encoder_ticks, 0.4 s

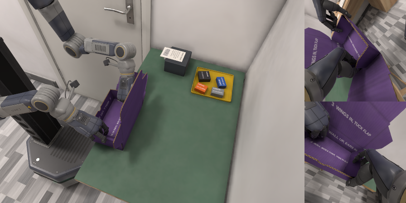R joints -16 3 -1 109 -8 -70 16, 467 -106 875, 9 5 -99, 100 3 9, 44, tips 16 -4 124, 22 71 126, 6 40 64, -12 78 120, -21 37 55. L joints 7 24 -15 81 36 -83 -85, 515 89 840, 30 9 -95, -3 100 9, 0, tips 16 -38 124, 21 -51 126, 4 -49 125, -12 -45 120, -27 -48 108. Torso joints 621. Base. Camera 778 -391 1605, -19 56 -81, 94 35 2
1868,2081,2039,3284,1952,1250,2228,44,16,-4,124,22,71,126,6,40,64,-12,78,120,-21,37,55,2130,2317,1872,2972,2452,1107,1083,0,16,-38,124,21,-51,126,4,-49,125,-12,-45,120,-27,-48,108,621,0,0,2048

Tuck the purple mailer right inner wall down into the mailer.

1820,2118,1992,3238,1795,1177,2277,50,14,-4,125,18,80,124,6,40,64,-13,71,123,-20,37,55,2129,2317,1870,2958,2451,1111,1078,0,16,-68,109,19,-30,116,4,-47,124,-11,-41,118,-28,-48,109,621,0,0,2048
